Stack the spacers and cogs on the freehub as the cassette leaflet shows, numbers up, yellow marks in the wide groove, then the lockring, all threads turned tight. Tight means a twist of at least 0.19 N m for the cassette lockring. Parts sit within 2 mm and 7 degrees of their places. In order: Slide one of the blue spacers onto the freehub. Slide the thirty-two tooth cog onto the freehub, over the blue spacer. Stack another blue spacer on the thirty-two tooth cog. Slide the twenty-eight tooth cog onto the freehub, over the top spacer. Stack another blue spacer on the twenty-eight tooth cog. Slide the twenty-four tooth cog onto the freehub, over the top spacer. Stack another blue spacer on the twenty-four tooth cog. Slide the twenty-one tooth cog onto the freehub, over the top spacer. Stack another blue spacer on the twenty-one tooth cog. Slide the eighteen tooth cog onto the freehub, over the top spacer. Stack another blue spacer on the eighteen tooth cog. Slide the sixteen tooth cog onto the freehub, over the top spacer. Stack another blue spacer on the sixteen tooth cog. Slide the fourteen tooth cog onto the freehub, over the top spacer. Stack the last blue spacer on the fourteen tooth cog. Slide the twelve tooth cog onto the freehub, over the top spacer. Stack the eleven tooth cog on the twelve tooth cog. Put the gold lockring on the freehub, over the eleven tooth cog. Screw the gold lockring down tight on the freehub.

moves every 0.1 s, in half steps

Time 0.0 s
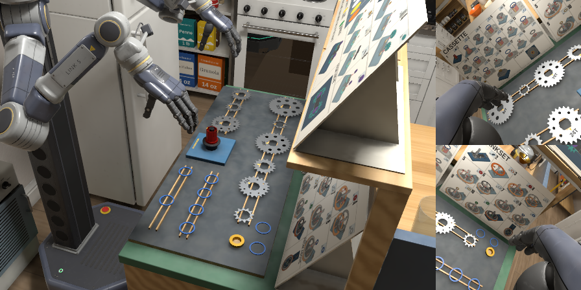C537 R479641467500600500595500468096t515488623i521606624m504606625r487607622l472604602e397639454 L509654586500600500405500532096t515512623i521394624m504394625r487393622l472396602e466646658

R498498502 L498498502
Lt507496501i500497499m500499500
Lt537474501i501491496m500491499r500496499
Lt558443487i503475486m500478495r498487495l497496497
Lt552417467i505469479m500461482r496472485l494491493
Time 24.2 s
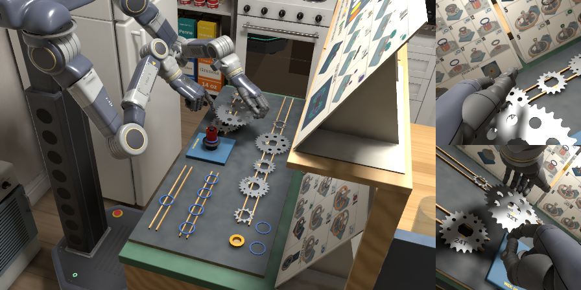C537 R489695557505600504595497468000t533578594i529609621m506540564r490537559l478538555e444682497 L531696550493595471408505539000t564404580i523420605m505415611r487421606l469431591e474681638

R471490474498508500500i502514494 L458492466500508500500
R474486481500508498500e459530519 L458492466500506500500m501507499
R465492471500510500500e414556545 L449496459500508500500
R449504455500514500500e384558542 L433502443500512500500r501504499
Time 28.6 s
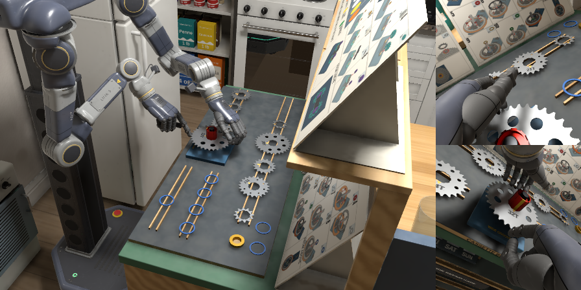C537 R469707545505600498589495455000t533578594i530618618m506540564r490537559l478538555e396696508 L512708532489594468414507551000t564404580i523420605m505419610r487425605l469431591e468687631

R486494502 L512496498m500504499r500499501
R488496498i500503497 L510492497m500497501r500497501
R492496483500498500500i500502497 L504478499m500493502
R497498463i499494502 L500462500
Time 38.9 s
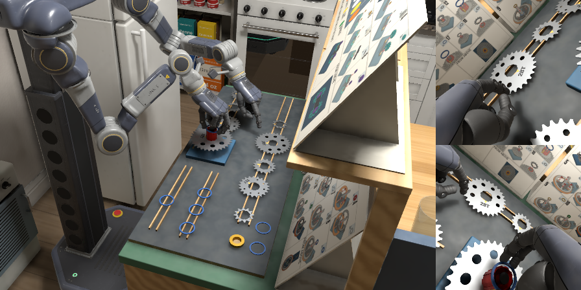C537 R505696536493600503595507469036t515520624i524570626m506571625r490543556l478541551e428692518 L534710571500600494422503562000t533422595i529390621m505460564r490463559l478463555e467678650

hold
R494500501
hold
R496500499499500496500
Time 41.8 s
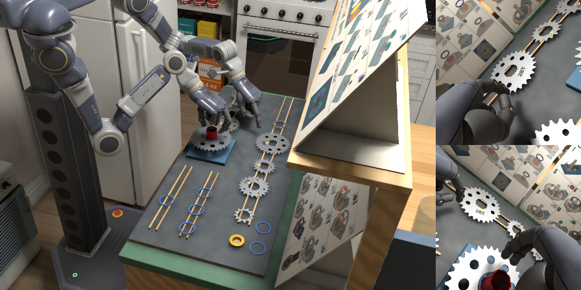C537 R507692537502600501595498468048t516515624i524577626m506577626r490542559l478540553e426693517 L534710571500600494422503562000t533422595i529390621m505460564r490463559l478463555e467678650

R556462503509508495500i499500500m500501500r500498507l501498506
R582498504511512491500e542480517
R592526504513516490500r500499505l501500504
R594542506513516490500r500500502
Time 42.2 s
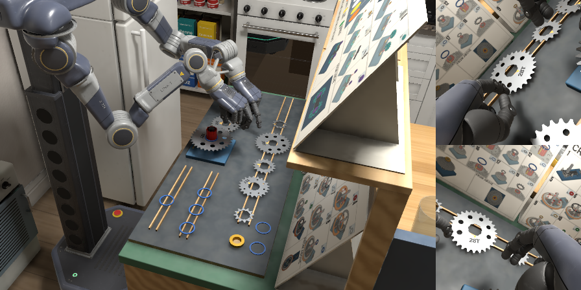C537 R523691538507599508592497460047t515516624i523577626m506577626r490540564l479539558e436688521 L534710571500600494422503562000t533422595i529390621m505460564r490463559l478463555e467678650

R592552506513514490500r500500502l500500502
R592554506514516488500r500500501
R592552506514516488500
R588550507513514490500
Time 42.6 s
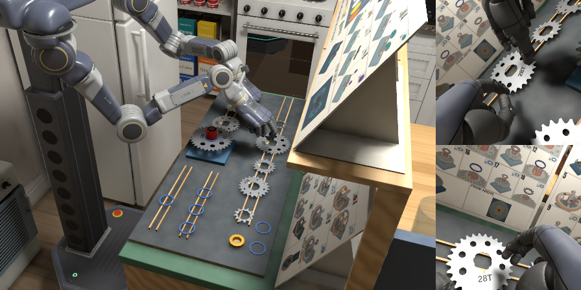C537 R547704540516597518585495448047t515516624i523577626m506577626r490540566l478539560e443684523 L534710571500600494422503562000t533422595i529390621m505460564r490463559l478463555e467678650

R568540505511512491500
R546528502507508493500
R522514501505504495500
R504504499
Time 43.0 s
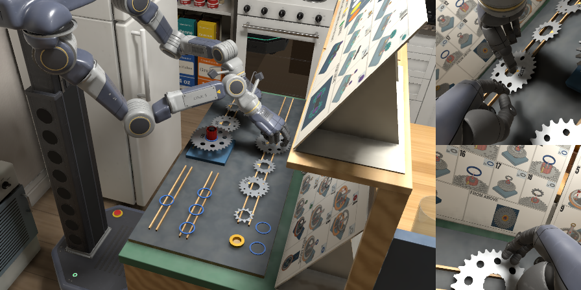C537 R556709541520596522583495444047t515516624i523577626m506577626r490540566l478539560e449680524 L534710571500600494422503562000t533422595i529390621m505460564r490463559l478463555e467678650

hold
hold
Rt500501500i500501500
Rt515506501i501510500m500505501r500500501
Rt541528493i502532495m500517502r499500517l501499506
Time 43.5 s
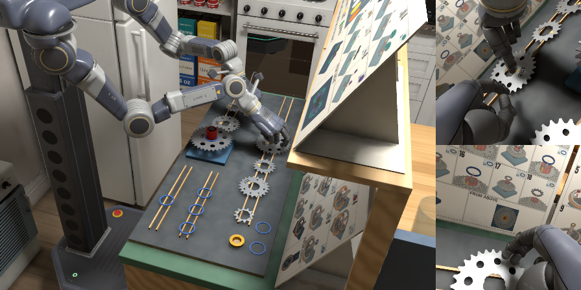C537 R556709541520595522582495444047t518517625i524579626m506578626r490540566l478539560e449680524 L534710571500600494422503562000t533422595i529390621m505460564r490463559l478463555e467678650

Rt553550477i503553482m499550495r496527548l497508530
Rt538566460i502550477m498566479r492579547l488543544
Rt500567454m498554476r493598517l480577523
Rt486545467i500513489m499528481r496577488l483572501
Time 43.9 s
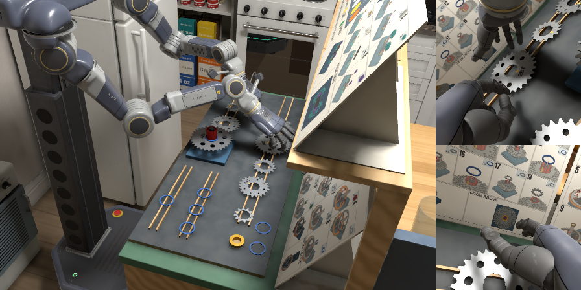C537 R556709541520595522582495444043t572582590i526635605m505643611r483607620l466575605e449680524 L534710571500600494422503562000t533422595i529390621m505460564r490463559l478463555e467678650

Rt487522483i500506494m500505495l493537490
Rt496505496i499496502m500495504r500511491l499510493
Rt502498502i498473512m500478513r501495503l500499500
Rt504495505i497451509m500455513r502470512l503486505
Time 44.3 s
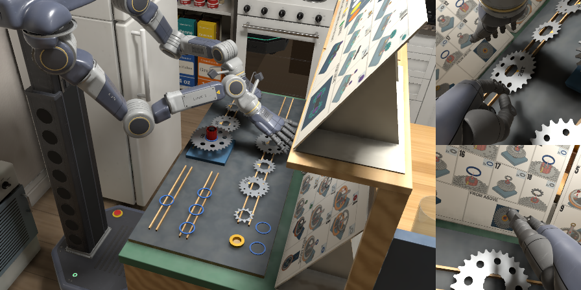C537 R556709541521595522582495444020t559603574i525632607m505643611r483640602l460615593e449680524 L534710571500600494422503562000t533422595i529390621m505460564r490463559l478463555e467678650

Rt505495504i498453501m500445503r503449509l506467505
Rt503496502i499467492m500456493r503449499l507460498
Rt501498501r502469494l505471495
Rt502497502m500493496
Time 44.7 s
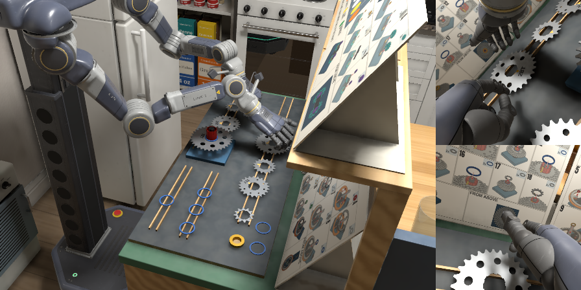C537 R556709541520595522582495444000t562598578i523583607m505587613r486587610l467578596e449680524 L534710571500600494422503562000t533422595i529390621m505460564r490463559l478463555e467678650

Rr500495497l501495497
R500500498r500497498l501497497
R521506493
R538512485 L496502498
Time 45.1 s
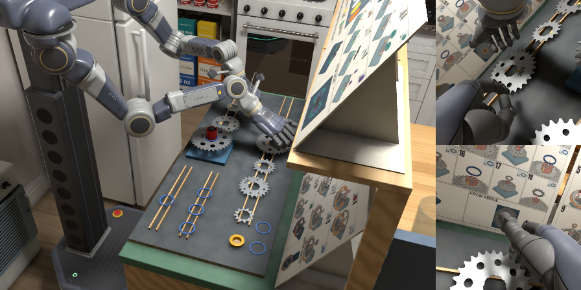C537 R558710541520595522583495444000t564596580i523580605m505584611r487578606l469569591e450678524 L534710571500600494422503562000t533422595i529390621m505460564r490463559l478463555e467678650

R528520487 L498514498e502498500
R507528495 L498524500502498500500
R496528499 L496524501
R494522499 L494522499
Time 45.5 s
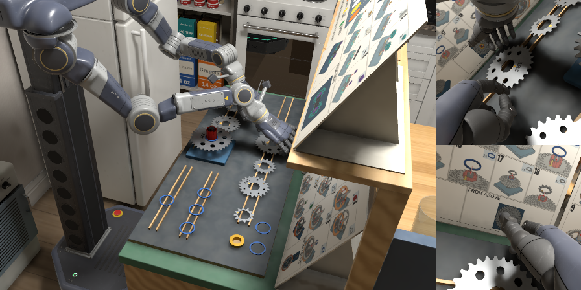C537 R562716539520595522583495444000t564596580i523580605m505584611r487578606l469568591e452677524 L534714571499600495421502562000t533422595i529390621m505460564r490463559l478463555e466679650

R496514499 L496516498
R498508500 L498510498
R496502503 L503504494
R491502507 L505500491
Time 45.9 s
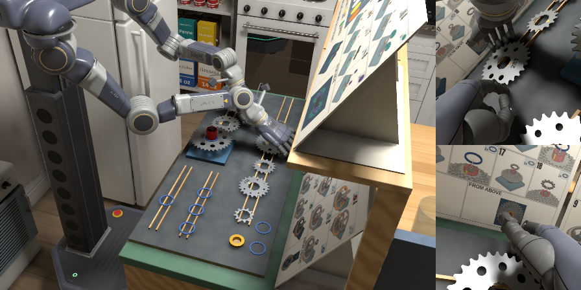C537 R562718540521595521582495444000t564596580i523580605m505584611r487578605l469568591e452677524 L534717571499600495421503562000t533422595i529390621m505460564r490463559l478463555e465680649

R491504509500500500500 L503498490
R491504507 L503498492
R491504507 L503498494
R491504505 L501498496
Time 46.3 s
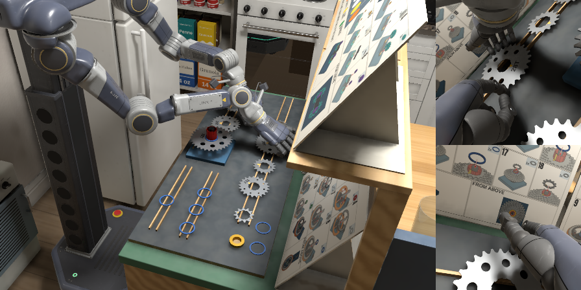C537 R561718541521595521582494444000t564596580i523580605m504586611r486579606l469568591e451678524 L535717569499600495421503562000t533422595i529392622m505460564r490463559l478463555e467680648

R493502505m501498500 L501498496
R494500503r501498500 L498496498i500496499
R494494503m501497500 L498490498
R496488501m500496500r501497500 L498486498
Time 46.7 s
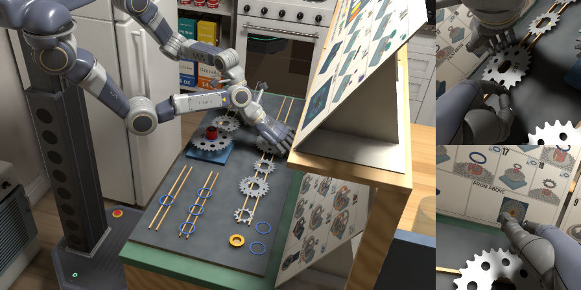C537 R560718541521596521582495444000t564596580i523580605m505586611r487580606l469568591e451678524 L536716569499600495421502562000t533422595i528395623m505460564r490463559l478463555e468679648

R496484501 L498482498i501496498
R496482501m500495499r500497500 L496480498i501495498
R496486501
L499494496i502492497
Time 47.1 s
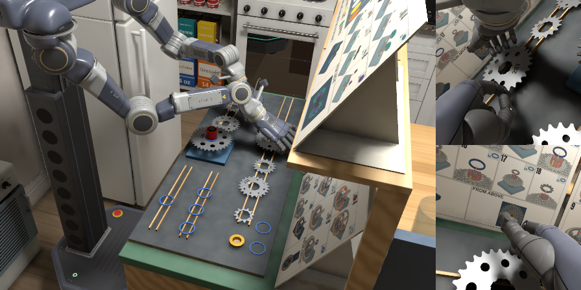C537 R560715542521595521582495444000t564596580i523580605m505584611r487578606l469568591e451677524 L536713569499600495421502562000t533422595i528396624m505460564r490463559l478463555e468679649

Li502489495
Li502488495
R494496501r500498499 L496494498
R480488499500504500500m500496499 L486486496498504500500i502487495
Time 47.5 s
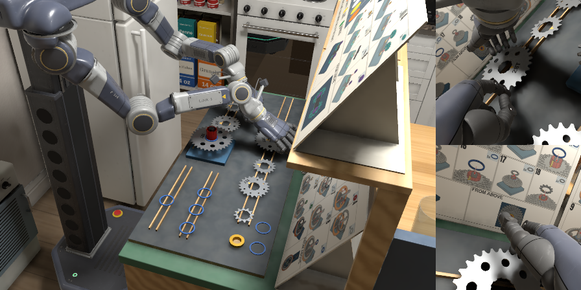C537 R560715541521595521582495444000t564596580i523580605m505585611r487578606l469568591e451678524 L536713569499600495421502562000t533422595i528394623m505460564r490463559l478463555e469679649

R464476497500506500500 L474474495498508500500
R444460495500510500500 L458458495500510500500
R428448493500514500500 L444446495500512498500i502487494e502488518
R420442492500514500500m500495499 L438442494500516500500i502487494
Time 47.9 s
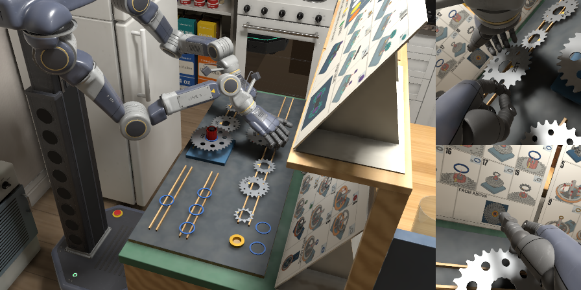C537 R550707539523595520578495437000t564596580i523580605m505585611r487579606l469568591e444683524 L527705569499600495426503567000t533422595i529393622m505460564r490463559l478463555e467677652

R418442492500514500500 L437440492500516500500i502486494
R419442490500516500500 L438440492500516500500i501487494
R416444491500516502500 L439444490500516502500
R412456491500516502500m500494499 L435456490500518502500i501488494
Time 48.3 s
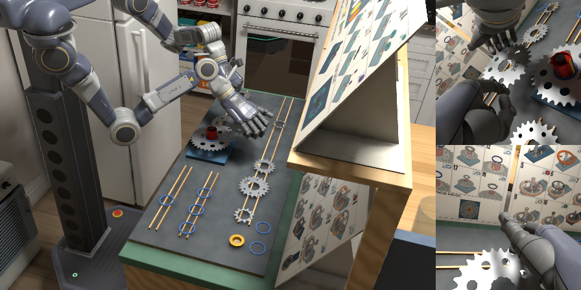C537 R533694535525595517569494428000t564596580i523580605m505585611r487579606l469568591e437688523 L514693568498600496435502576000t533422595i528391621m505460564r490463559l478463555e468675655

R407474490500516502500m500494498 L429472489500518500500
R406502492500516502500r500497499 L429500489500518500500i502488495e477506507
R412524493500516500500 L433524487498518500500e463512509
R430528495500512500500m501493498 L447528489498514500500i503488495
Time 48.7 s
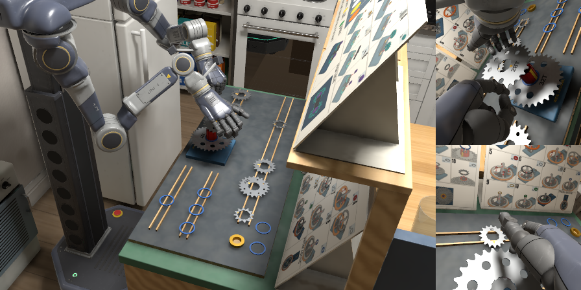C537 R514694532527595514559494420000t564596580i523580605m504585611r486579606l469568591e425693521 L500693567498600496446503584000t533422595i528391622m505460564r490463559l478463555e463676657

R452524498500506502500 L463522489500508502500i503487494
R475512503500502502500m501493499r501497499 L483512492500504502500
R491504505
hold
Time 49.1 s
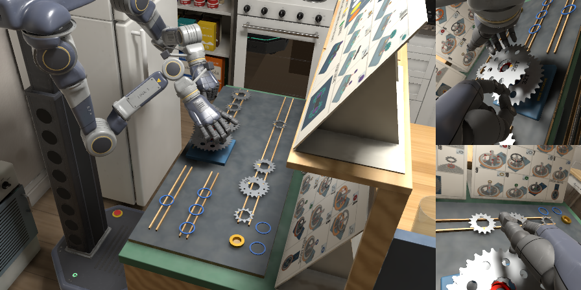C537 R508698531527595513556495418000t564596580i523580605m505585611r487579605l469568591e419694519 L495696566497600496449502586000t533422595i529391622m505460564r490463559l478463555e459677657

Li502486493
hold
R497502510504498501500m500493498 L495496495504498501500
R497506510508498501500m500492498 L495494495508498501500
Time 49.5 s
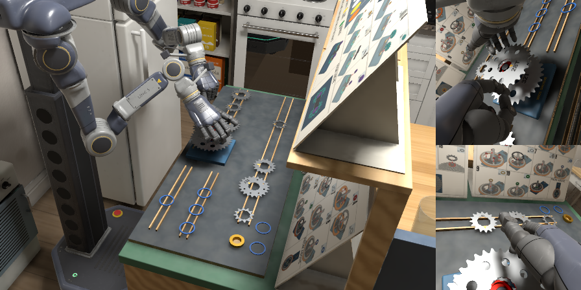C537 R508698531526595514557496418000t564596580i523580605m505585611r487578605l469568591e419694519 L495696566497600497448501586000t533422595i529391622m505460564r490463559l478463555e460677657

R497506508506498501500 L497498496
R497504508
R495500509 L497500496
R495498511500498500500 L496500498500498500500
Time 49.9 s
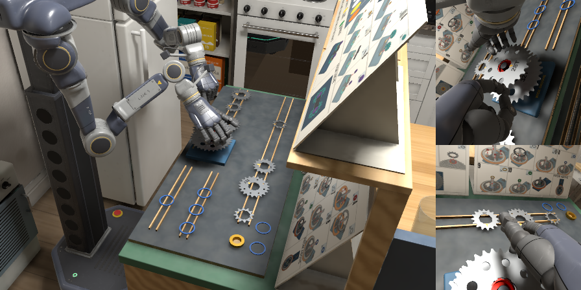C537 R508699531526595516557499418000t564596580i523580605m505584611r487578605l469568591e419694519 L495696567496600500448498585000t533422595i529391621m505460564r490463559l478463555e462677656

R496498512500496500500r500497500 L494498497500496500500
R499498510500494500500 L495498495498496500500i502486493
R495498509500500500500m501492499 L499500496498502500500
R493498509498508500500 L504500499498508500500
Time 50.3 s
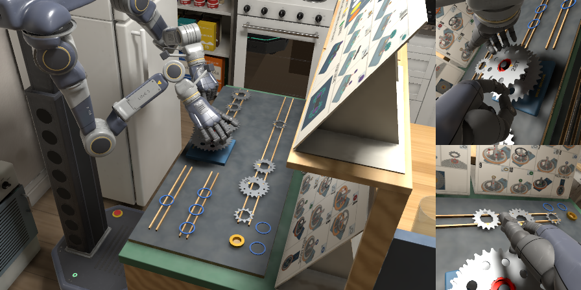C537 R508699532526595516557499418000t564596580i523580605m505585611r487578606l469568591e419694519 L495696567496600500448498585000t533422595i528390621m505460564r490463559l478463555e461677657

R495498509496504499500 L504502499494506499500
R497498510494498497500 L499506496492502499500
R497498510494494497500r501497499 L493508493494496497500
R497498510494492497500 L489506493494492497500
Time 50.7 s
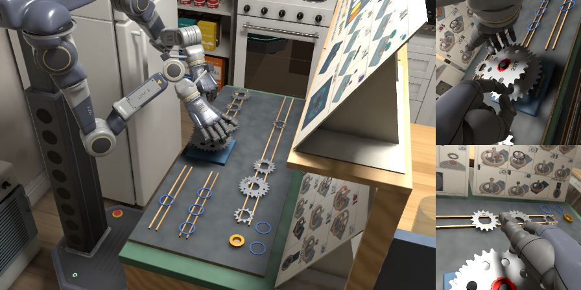C537 R508699532527596512557495418000t564596580i523580605m505585612r487578606l469568591e419694519 L494698567497600496448502585000t533422595i529390621m505460564r490463559l478463555e457677658

R497498508496496498500m500491498 L493502493494496499500
R495498507496500499500 L501502494494502499500
Rm500492497
Li503486494
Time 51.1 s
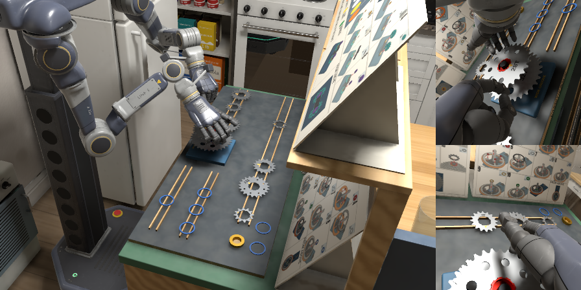C537 R508699531527596510557493418000t564596580i523580605m505585611r487578606l469568591e418695519 L495699567498600493448505585000t533422595i529390621m505460564r490463559l478463555e454678659

hold
hold
R497510508m501492498 L497508494i503485492
R497522508 L497520494i502486493
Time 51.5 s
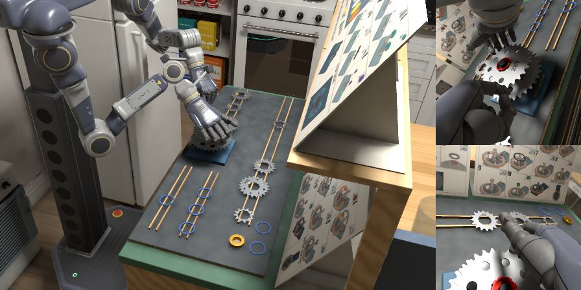C537 R508700531527596510557493418000t564596580i523580605m505584611r487578606l469568591e418695519 L495700567498600493448504585000t533422595i529390622m505460564r490463559l478463555e453678659

R495524507 L497522494i502485492
R495520507 L497518496i502486492
R498512504 L496510499i502485492
R498504498m500492498 L495502505i502486492
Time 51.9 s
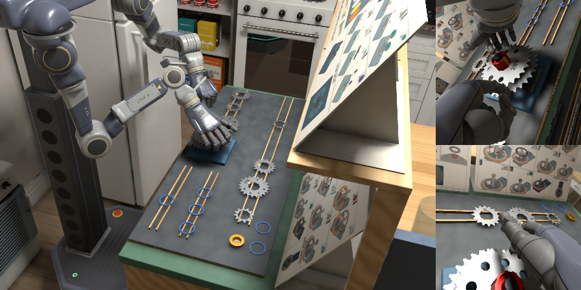C537 R508705531527596510558493419000t564596580i523580605m505583611r487577605l469568591e416695518 L494704568498600493448505585000t533422595i530387621m505460564r490463559l478463555e451677660

R499498492500500498500r500498500 L495498509i502485491
R502496488 L495496511
R502496486r499502500 L493494511
R502492486m499500500 L495494509i500498498
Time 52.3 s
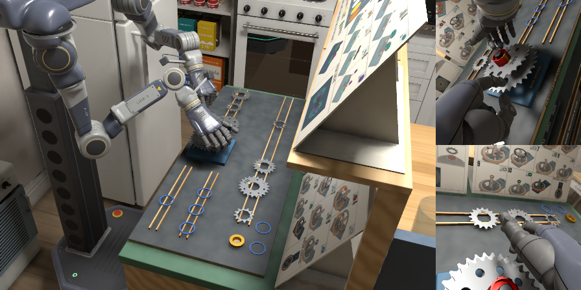C537 R509704529527596510558492419000t564596580i523580605m505577609r487577605l469568591e415695517 L493703570498600493448505585000t533422595i531375613m505460564r490463559l478463555e448676663

R499476492m499506502r500502500 L505496509498494502500i499505502
R497460494500500500500m500507502 L517498508498488502500i499508504
R496456485498494502500 L531496510496480503500i498511506
R492462469495488505500 L543494514493472505500i498510506
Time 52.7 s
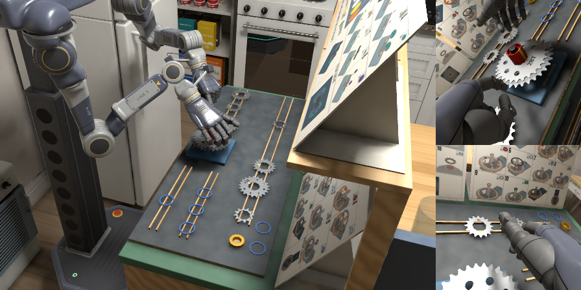C537 R509697526526596510560492421000t564596580i523580605m505583611r487578605l469568591e418695518 L499703573497599489438506578000t533422595i530385618m505460564r490463559l478463555e447676663

R487488446493478509500m500501500 L548496516491468507500i499506503
R483512427493470509500 L550496517491468507500i500504502
R480524417491468511500 L550494517491468507500
R479526415489468511500 L550494517493468507500
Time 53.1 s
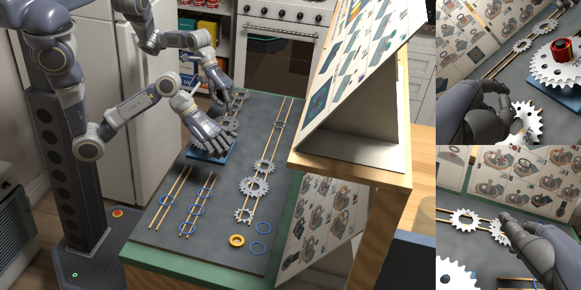C537 R505699510516598508577493436000t564596580i523580605m505584611r487578605l469568591e413696515 L511702576494598481420507560000t533422595i529390621m505460564r490463559l478463555e446680659

R480526417489466511500 L550494517493468507500
R480524419491466511500 L548494516491468505500
R480524419491468511500 L548494516491468505500
R480524423489470511500 L546494516493470505500
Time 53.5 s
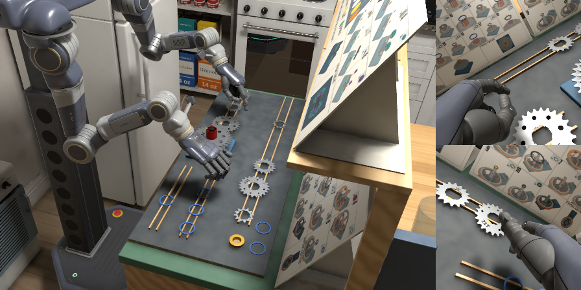C537 R501705491506600503591496458000t564596580i523580605m505584611r487578605l469568591e409696514 L522701580495596474408505538000t533422595i529390621m505460564r490463559l478463555e448683654

R484520437491474509500 L535496512496478503500
R489512458493482505500 L521498509496486501500
R495504479496492503500 L509498505498492502500
hold
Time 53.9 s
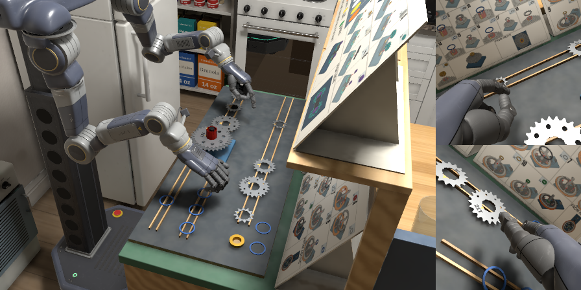C537 R500708483501600500595498469000t564596580i523580605m505584611r487578605l469568591e411696513 L526700581495596471404504529000t533422595i529390621m505460564r490463559l478463555e450684652

R498500500500500500500 L498498500
hold
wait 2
Lt505497499i500494497m500502506r500500501
Lt515490496i499487493m500496534r500503514l500502504
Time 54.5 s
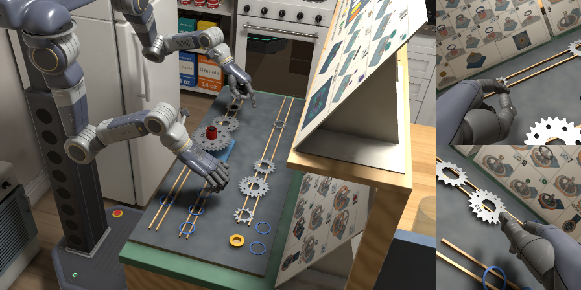C537 R500708483502600500595498469000t564596580i523580605m505584611r487578605l469568591e411696513 L527700581495596471404504529000t535421595i529387620m505461567r490463559l478463555e450684652

Lt520484490i498475484m499455561r497482551l497496531
Lt518479483i498474480m499396540r493429558l487462549
Lt510481480m499391505r492396528l484422533
Lt503488487i499490490r495412495l486421505
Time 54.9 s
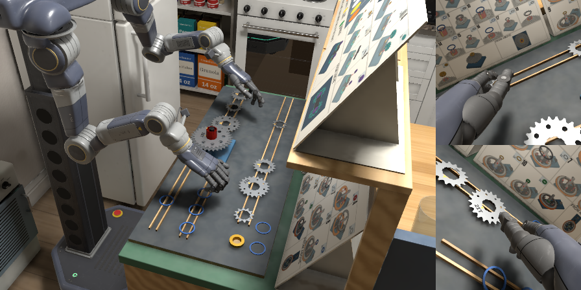C537 R500708483502600500595498469000t564596580i523580605m505584611r487578605l469568591e411696513 L526700581495596471404504529024t558399577i527360600m504359614r483384618l466411605e450684652

Lm500485491l490452485
Lt501500500i499506505m500503502r500488490l498484488
Lt501502502i498529515m500522513r500504502l499497496
Lt504504503i497547511m500543510r502529511l502514507
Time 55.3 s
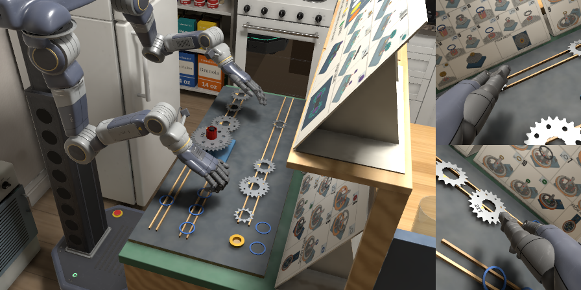C537 R500708483502600500595498469000t564596580i523580605m505584611r487578605l469568591e411696513 L526700581495596471404504529012t557397576i525375609m504365616r483364605l461382590e450684652

Lt505505504i497549501m501552500r503550508l505534508
Lt506505502i498534493m501542492r503548500l506545502
Lt505504501r502532492l504534494
Lt503503501r501514493
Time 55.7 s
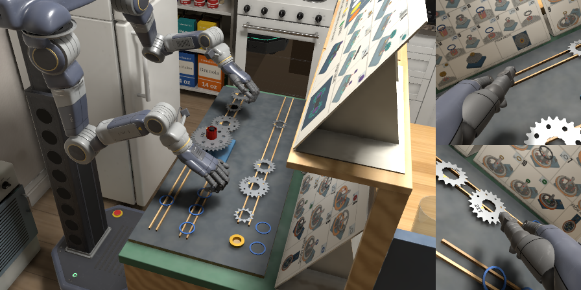C537 R500708483502600500595498469000t564596580i523580605m505584611r487578605l469568591e411696513 L526700581495596471404504529000t563403578i523419605m505414611r486418608l468428593e450684652

Lm500502499r500505497l501506497
Lr500502499
Rt507491506i500503506m500501501
Rt512464523i500511516m500506506r500489496l500496499
Rt497433540i500523518m501512511r501475487l502487496
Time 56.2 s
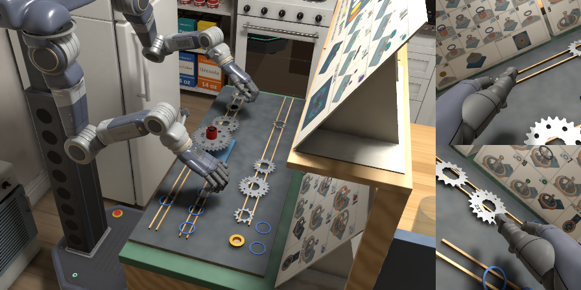C537 R500708483502600500595498469000t571586587i523585612m505586613r487576605l469568591e411696513 L526700581495596471404504529000t564404579i523419605m505415611r487422606l468432591e450684652

Rt460412539i500521512m501518512r502466469l507475484
Rt446424523i500512504m501516508r503473467l509475474
Rt455452506r502486475l509484475
Rt479477497i501500500r501496490l506495486
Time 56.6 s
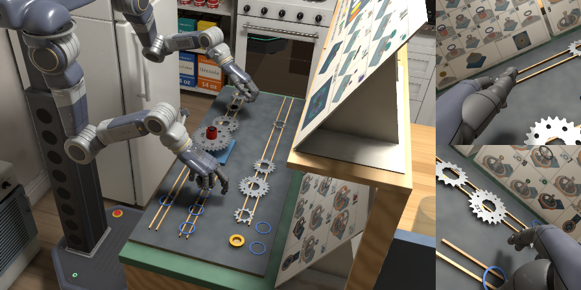C537 R500708484502600500595498469095t527496625i524606624m506605625r490541571l477540567e411696513 L526700581495596471404504529000t564404579i523419605m505415611r487422606l468432591e450684652

Rt491492498i500501500r500499496l502499494
Rt493506500i500496501m500495500r500500498l501500497
Rt495511501i500489501m500487500
R498500500t497511501i500487501 L498498500500500498500
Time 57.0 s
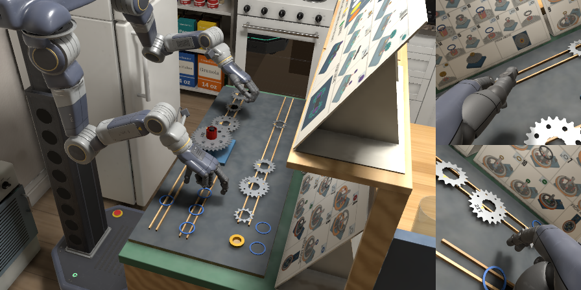C537 R500708483502600500595498469091t516495624i524600626m506601625r490540566l479539560e411696513 L526700581495596471404504529000t564404579i523419605m505415611r487422606l468432591e450684652

R496512499t499512500i500489500m500487500
R496524499t499511500i500490499m500488500
R498528500t500511500i500490500m500488501
R498526500t500503500i500499500m500498500
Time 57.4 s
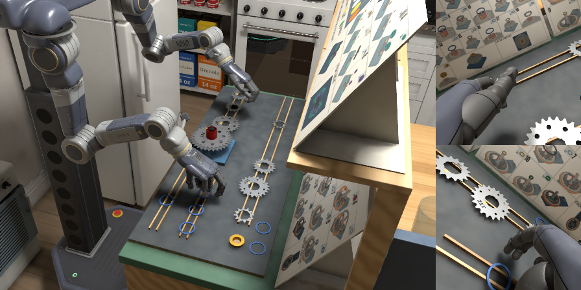C537 R499712483501600500595498469062t515508625i524585625m506585625r490540566l479539560e408696513 L527700581496596471405505529000t564404579i523419605m505415611r487422606l468432591e449684652

R498516500t500507500i500498500m500497500r500500498l500500499
R498508500t500503500i500496500m500497500r501500500l501500500
Rt500503500i500496500r500500501
Ri500499500m500499500r500500501
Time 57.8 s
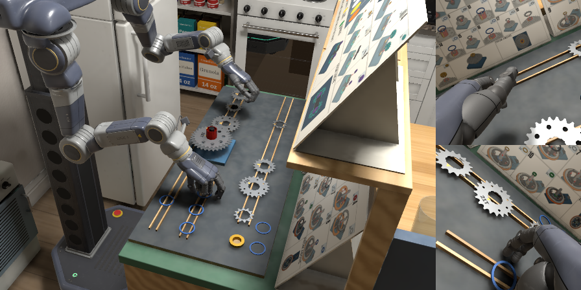C537 R499715483501600500595498469054t515513625i524582625m506582625r490540565l479539559e407696513 L527700581496596471405505529000t564404579i523419605m505415611r487422606l468432591e449684652

Rt500506499i500498499m500497499r499500499l500500499
Rt500504500i500495500m500495500r499500500l499500500
Rt500504500r500501500
Rt500504500i500495500m500496500r500500501
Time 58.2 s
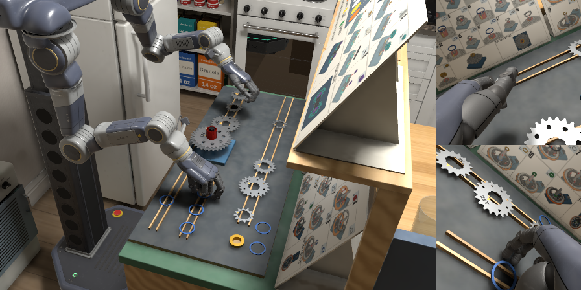C537 R499715483502600500595498469046t515517624i524578625m506577625r490540566l478539560e407696514 L527700581496596471405505529000t564404579i523419605m505415611r487422606l468432591e449684652

Ri500495500m500495500l501500500
Rt500504500i500495500m500495500
Rt500503500i500496500m500495500
Rt500499500i500495500m501500500
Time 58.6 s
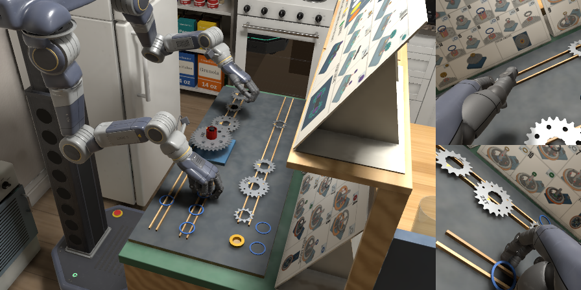C537 R499715483502600500595498469038t515520624i524573625m506572626r490540566l479539560e407696514 L527700581496596471405505529000t564404579i523419605m505415611r487422606l468432591e449684652

Rt500501500i500499500m500499500
Rt500506499i500498500m500497499r500500498l500500499
Rt501512498i499497499m500495498r500500497l500500497
Rt501509499i499498500m500496499l501500497
